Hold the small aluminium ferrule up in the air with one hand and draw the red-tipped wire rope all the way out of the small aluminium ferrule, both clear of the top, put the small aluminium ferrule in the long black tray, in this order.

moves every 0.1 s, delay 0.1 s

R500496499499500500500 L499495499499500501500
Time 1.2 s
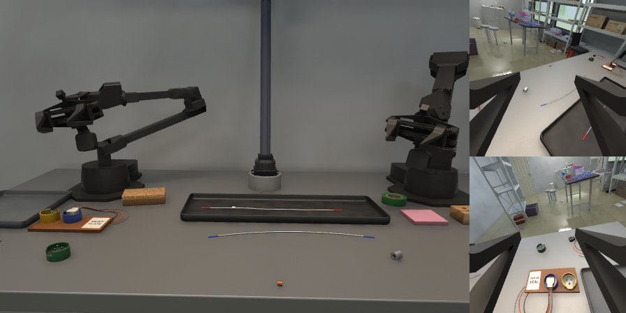C512 R401529442507531405400508495066 L586532435429522434431496572066

R501495498500499500500 L496495499499501501500
R503493496501496500495 L491495500500502500495
R508493494503491499500 L484497503501505498500
R514493491505486498497 L476500507501508496496
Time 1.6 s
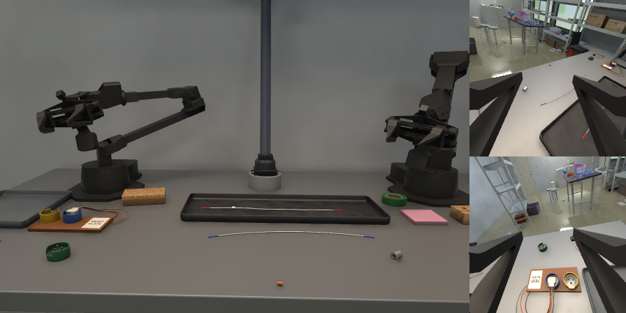C512 R402529442510532406401509493061 L586532435428523434432496573061

R521495487507482498500 L472503511501510494500
R526498485508479499496 L469505513501511493496
R530500483509477500500 L467506514502512492500
R533502483509477502496 L466507515502512492496
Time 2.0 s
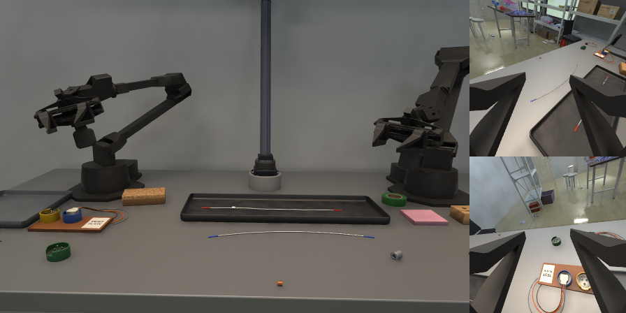C512 R411530438532541415405514471054 L576536440423532445441499581053

R537504483508477503500 L466508515502513491500
R541506484508477504496 L465509515501513491496
R544508485507477505500 L465509513502513492500
R547509487506476506497 L465509513501513492495
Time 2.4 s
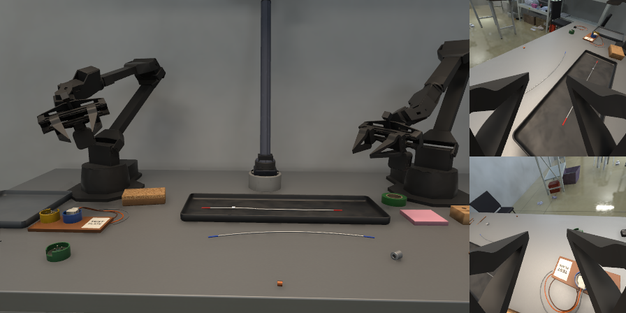C512 R424534434551551431416516449046 L566541445421543457453502588045

R550511489505476507500 L466508513501512492500
R552513493504476508496 L466509513500513491496
R555515497503476509500 L465510513501513491500
R558516502502476509496 L465510512501513491496
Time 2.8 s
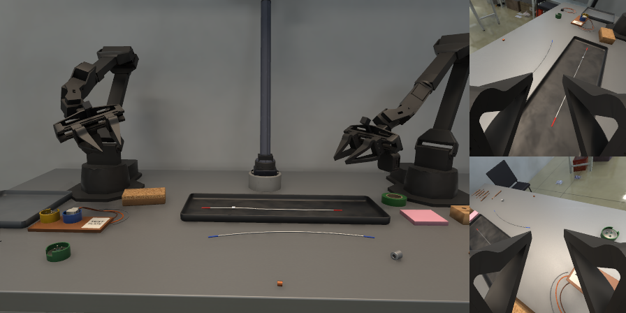C512 R440540432563560451431514429039 L556546449421553469465502594036

R560518507502476509500 L465510511500514491500
R562518512501477509496 L464510512499515492496
R562519517499477509500 L464511512499515492500
R562520522498476509497 L464512512500515492496
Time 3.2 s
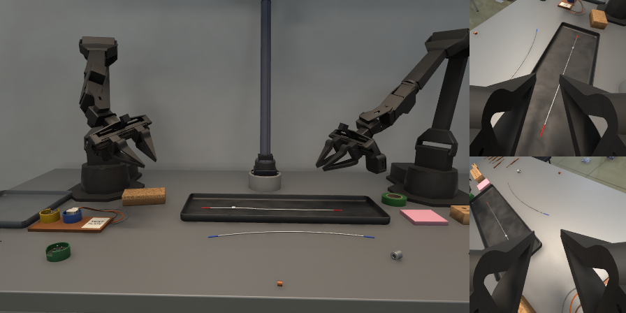C512 R460548437567569471452511413031 L547552453423562482478502598028

R562521527497476509500 L465513512501515492500
R562522532496476509496 L466514510500515492496
R559522536496477508500 L467515509500515492500
R555522539495478507500 L468515507500514492500
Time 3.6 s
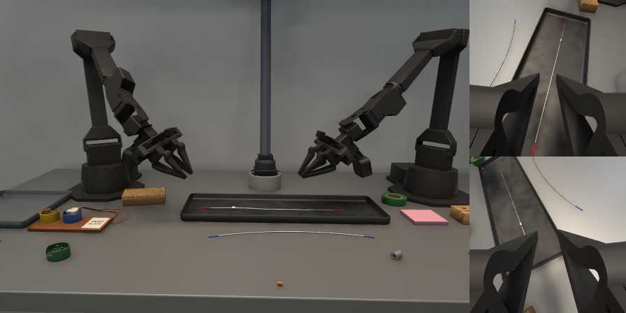C512 R478556448564576488476505403024 L537558457429570495493500600020

R546518535495482505500 L472513505500512493500
R535513528496486503500 L478509503499509495500
R524507517497491501500 L485504501499506497500
L490499500
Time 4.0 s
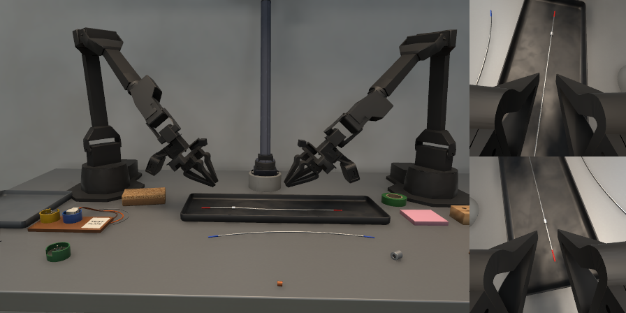C512 R489563459561579497493501400024 L531563458434575502502499600020

hold
hold
R507495497 L494494499
R511499497499498499500 L491499498
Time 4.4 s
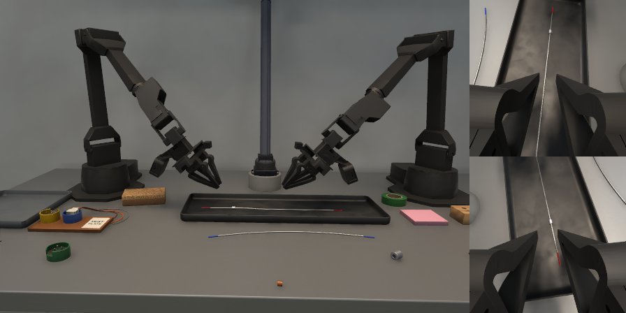C512 R490564460560580498496501400024 L530564458435576503504499600020

R517506496499495500500 L488506498500501502500
R524515495499492501500 L484515497499502501500
R528522494500490502500 L482522496499503499500
R527522495500490502500 L482522497499503499500
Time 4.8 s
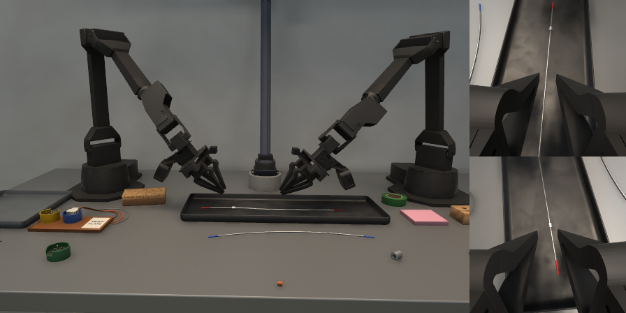C512 R495569460558581502503500400024 L528570458436577505507499600020

R523519496500492501500 L483518498499503499500
R516511498 L486509498
hold
L492496498
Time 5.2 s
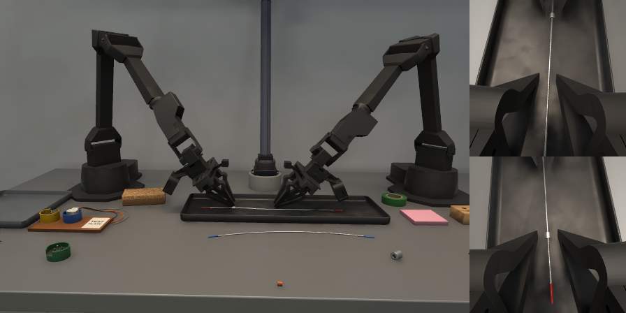C512 R499576459556583506510501401024 L525576458439579506509499600020

R507495498
R507495497499499498493 L494494498499500502495
R508497497499500498500 L493495499
R508499497 L492496500500499502500
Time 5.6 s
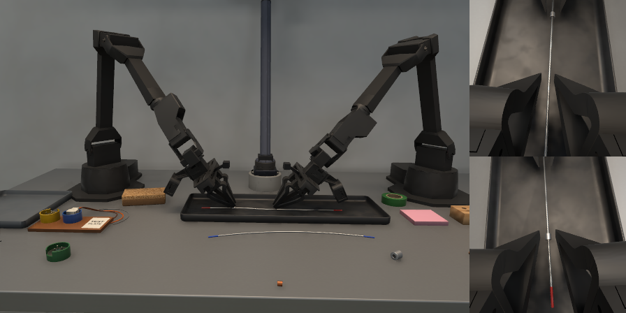C512 R500576459556583507511501401017 L525577458439579506509499600015

R508500497499501498500 L492496501
R508499497
L493494500
R507496497
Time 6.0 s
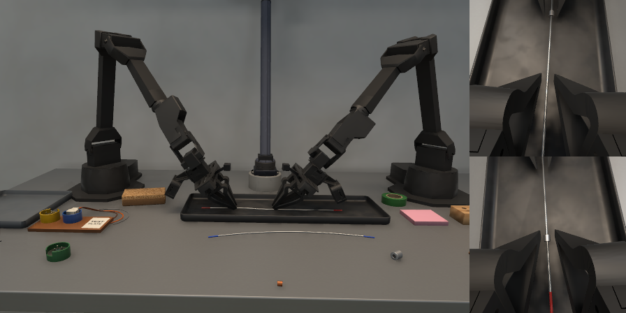C512 R500578459556583506510501401017 L524577458439579507509498600015

hold
R506495497499500498490
hold
hold
hold
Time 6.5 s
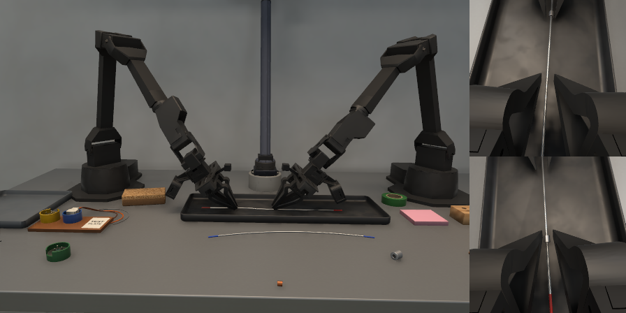C512 R501578459556582506510501401008 L524577458439579507509498600015

R505493497
R505485497498500498497
R506476498498500497500
R506472498
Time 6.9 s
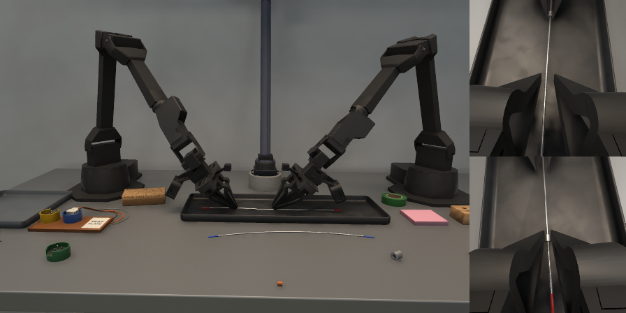C512 R500578459556583506509501400007 L524577458439579507509498600015

R508472498
R507478497
R507482497
hold
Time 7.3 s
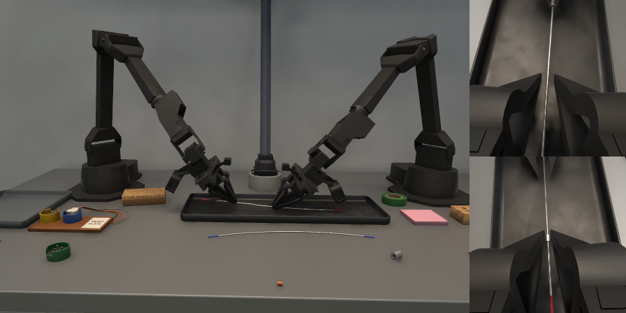C512 R500574459556583506510501400007 L524577458439579506508498600015

L494494498499500502485
hold
hold
hold
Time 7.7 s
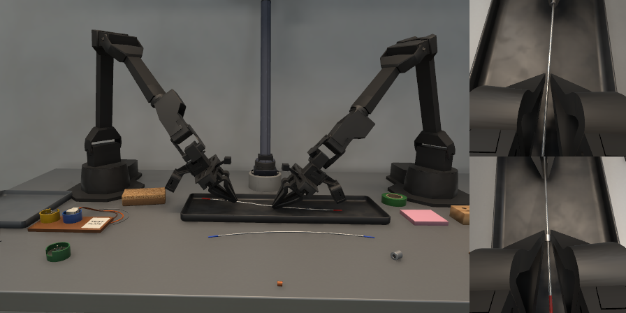C512 R500573459556583506510501401007 L524577458439579507509498600001

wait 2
R507484497 L494491498
R507475496 L494477498499500503500
R507464496 L493460498499500504500
R507450496 L492441498
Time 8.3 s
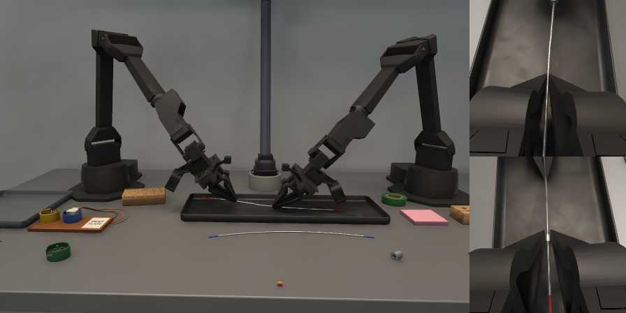C512 R500572459556583506510501400007 L525577458440579507508497600001

R506441496 L492428497
R505440496 L494431497
R504446497 L496439497
R503460497 L496455497
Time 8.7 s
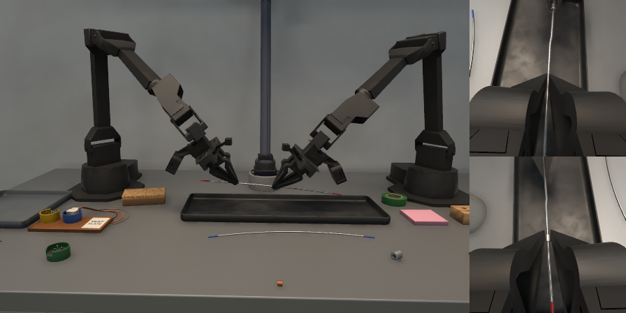C512 R501558459556582507509502400007 L524561459438579507507497600001

L496468497497501504500
hold
hold
L506484497499499504500
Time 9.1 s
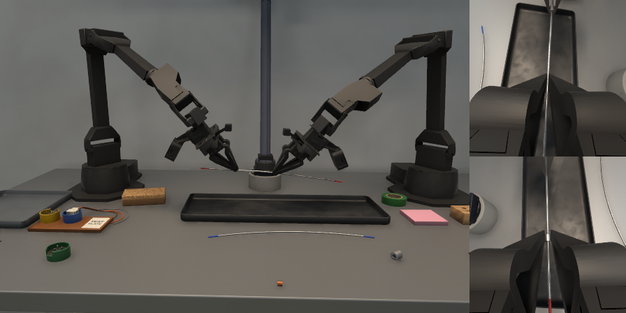C512 R501554459556583506510501401007 L524556459439579507509498600001

L519487497500499504500
L537489495
L549491493
L556490491
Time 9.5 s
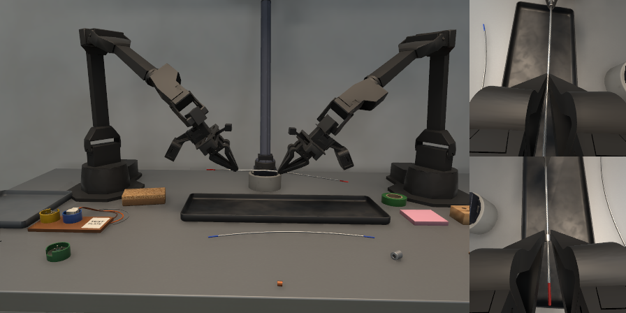C512 R501554459556583506510501401007 L529556458438578507509498600001

L557491492
L551492493
L541493495
L526493498
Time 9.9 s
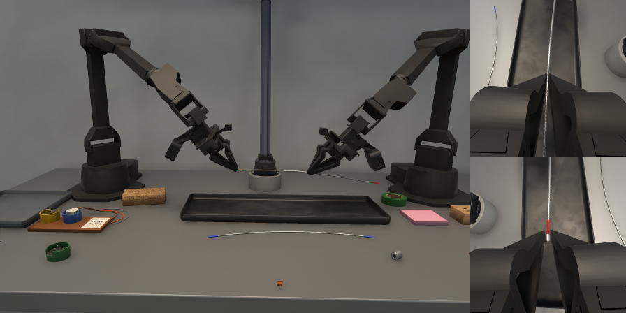C512 R501554459556583506510501401007 L549555456437578507509498600001

hold
L504493501500500501500
hold
hold
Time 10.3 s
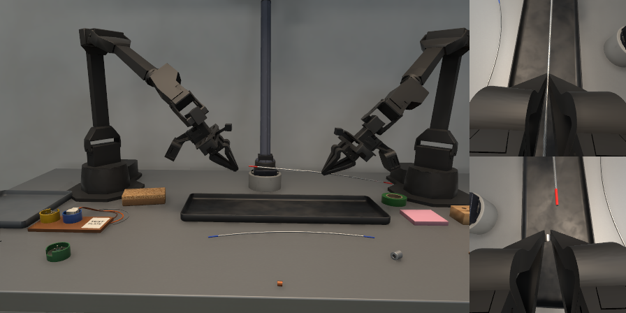C512 R501554459556583506510501401007 L553556456438578507508497600001

hold
hold
R506497505500501497500 L484495493
R507510512501501498500 L469499488499499501500
R508526516500501499500 L451509486499499499500
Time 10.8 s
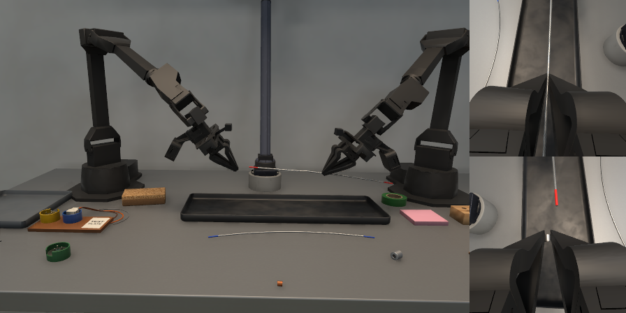C512 R501554459557582506510501400007 L552556455438578508508497600001

R507541515 L441519489498500498500
R505546508 L441530494498501498500
R503545503 L447536498498501499500
R502539500500501500500 L460537499499500499500
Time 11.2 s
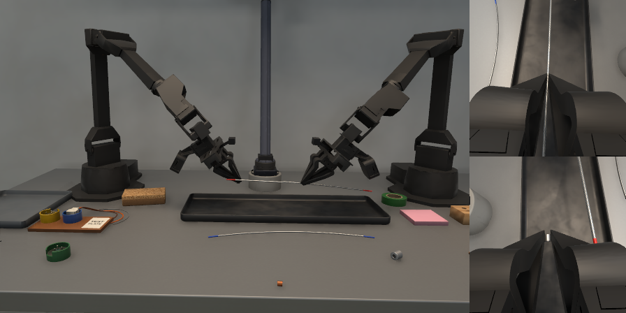C512 R503566464557582506511500401007 L537564452441581507508497600001

R502532500 L472533499499499500500
R502522500501502500500 L483523498
R502513501 L490513498499499501500
R501506500
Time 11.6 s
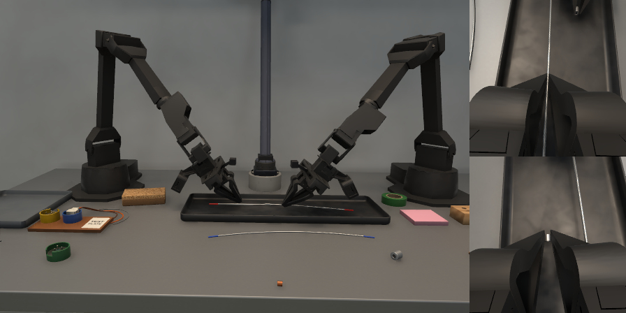C512 R504576464556582506511500401007 L530576453443582507508497600001

hold
hold
hold
R500499500500500500511 L493493498499500502517
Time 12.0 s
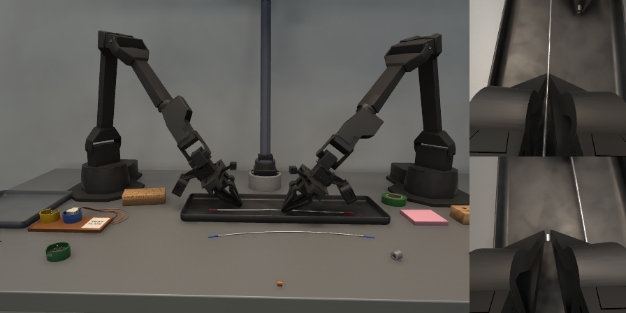C512 R504578464556582506510501401007 L530578453444582507507496600001

hold
hold
hold
R500497498 L495492498
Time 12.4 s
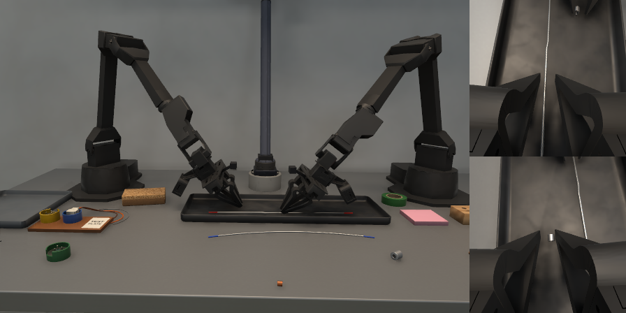C512 R504577464556582507511501401018 L529578453444582507508496600018

R500486497499501498500 L498483498499500503500
R499473496499501496500 L502471498499500504500
R495457495499500494500 L508456497499500506500
R489445495499499492540 L514444496498500508540
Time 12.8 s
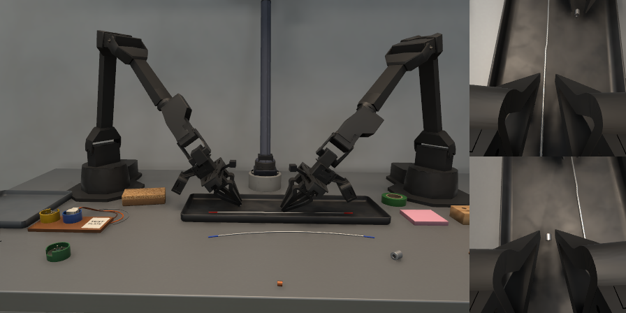C512 R503573464557582506510501400018 L530574453443581508508496600018

R479443495499499492540 L522442495497501508540
R472447496499499492540 L528445495496502508540
R471456496498498494539 L528454496497502507539
R475467497498498495500 L524463497498501507500
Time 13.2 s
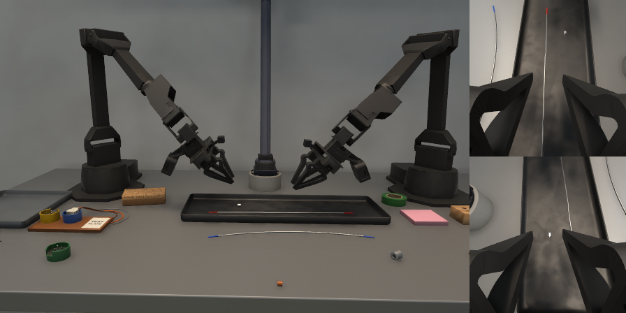C512 R496558462563577507511500401045 L538559452437578506510500600045

R484478499 L515475499
hold
hold
R499493500
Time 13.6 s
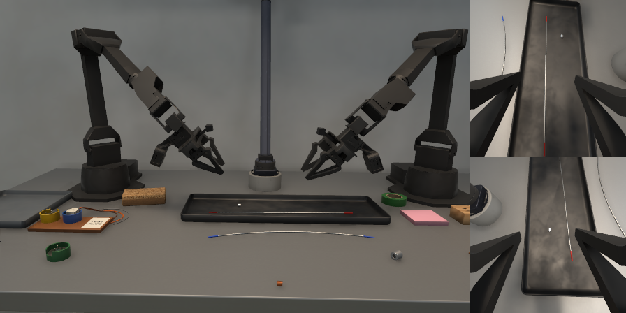C512 R492554462564576507512499401066 L542555452435576507510500600066

hold
hold
hold
hold
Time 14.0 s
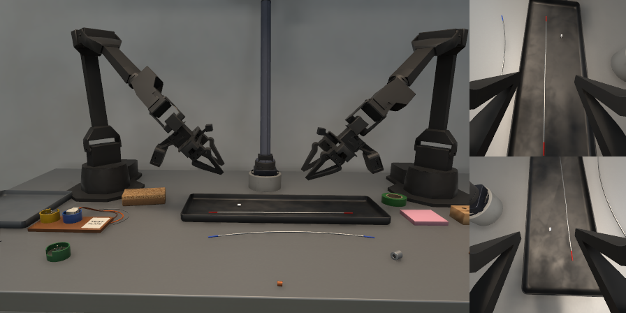C512 R492554462564577507512499401066 L542555452435576507510500600066

hold
hold
hold
hold
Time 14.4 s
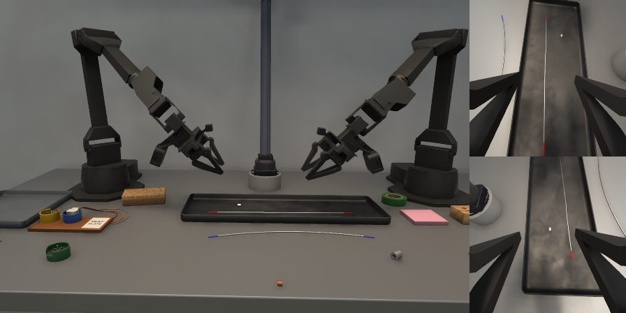C512 R492554462564577507512499401066 L542555452435576507510500600066

done
